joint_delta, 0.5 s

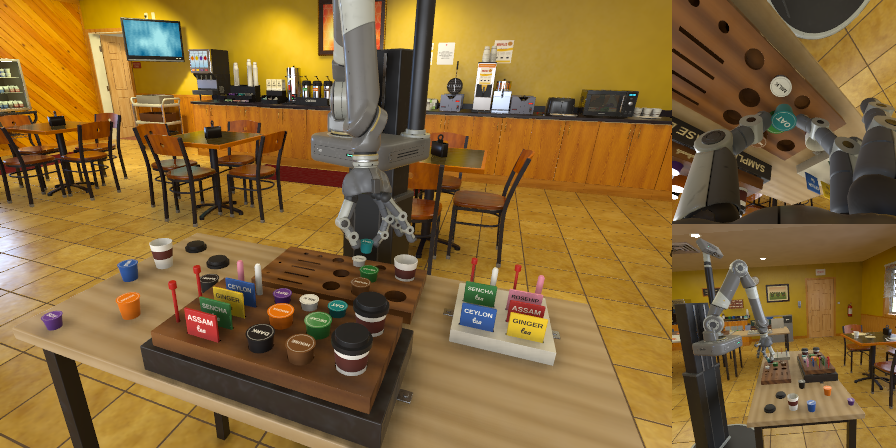R joints -34 24 12 143 -24 8 -86, 306 264 107, 7 12 -99, -88 48 0, 30, tips 0 -28 176, 30 106 171, 0 25 178, -30 106 171. Torso joints 847. Base. Camera 1004 790 478, -69 -62 -36, -67 74 1

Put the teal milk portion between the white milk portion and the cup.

R365566422489505425556485t500504499i500500500m500495498r500500500 B500500500
